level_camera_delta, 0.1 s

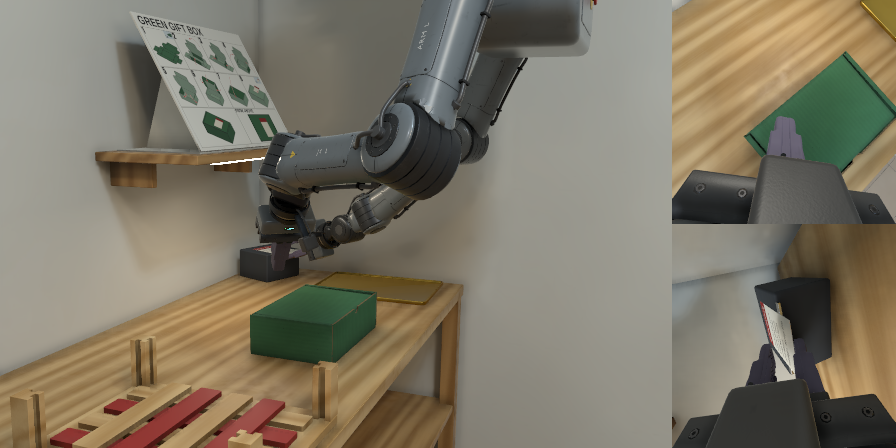R -112 354 1788, -70 37 60, 28 93 -24, 24. L -104 272 1257, -18 82 54, 95 0 32, 0. Base. Camera 1241, 0 16 99, 100 -1 0

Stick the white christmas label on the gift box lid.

R500500500500500500476 L500500500 B500500500
